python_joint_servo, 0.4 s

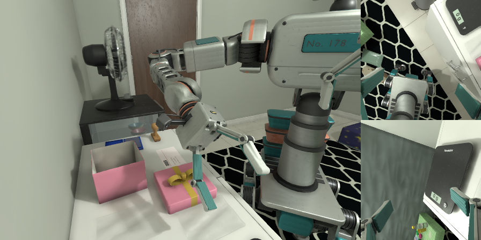R joints 72 68 -82 110 87 -21 66, 657 -253 146, 65 61 -44, 0 -59 -81, 122. L joints 117 6 -95 85 -101 109 -136, 494 -29 263, 0 0 -100, 0 -100 0, 144. Torso joints 258. Camera 928 -241 386, -86 -35 -38, -37 93 -2
right.servo_j([1.257, 1.183, -1.423, 1.914, 1.517, -0.366, 1.156])
right.gripper.move(0.122)
left.servo_j([2.048, 0.101, -1.662, 1.490, -1.764, 1.896, -2.379])
left.gripper.move(0.144)
torso.move(0.258)

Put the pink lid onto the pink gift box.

right.servo_j([1.477, 1.135, -1.580, 1.881, 1.761, -0.795, 1.408])
left.servo_j([2.047, 0.102, -1.662, 1.490, -1.763, 1.896, -2.379])
